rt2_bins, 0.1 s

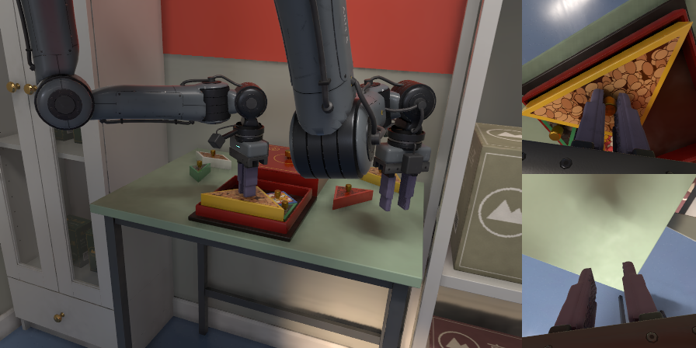R 459 -249 933, 0 0 -100, 81 -59 0, 32. L 353 60 902, 0 0 -100, 33 94 0, 15. Base. Camera -311 -529 1269, 72 60 -35, 65 -76 4

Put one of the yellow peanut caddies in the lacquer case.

0 128 128 128 128 128 128 169 128 128 123 128 128 128 255 128 128 128
